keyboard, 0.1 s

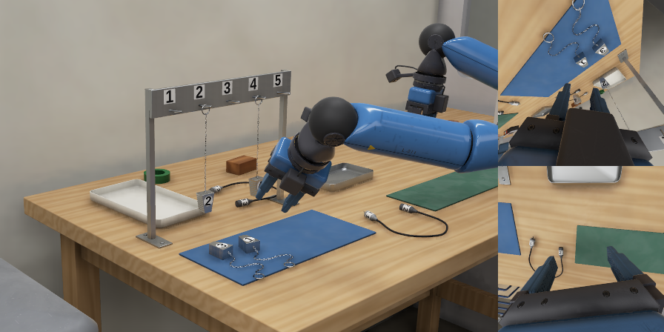R 376 411 1584, -12 99 -3, 52 9 85, 94. L 56 424 1239, -35 74 57, -89 -45 3, 40. Camera 542, 1 29 96, 100 -2 0

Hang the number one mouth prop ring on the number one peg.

L> d4 f8 s6 i3 q5 l4
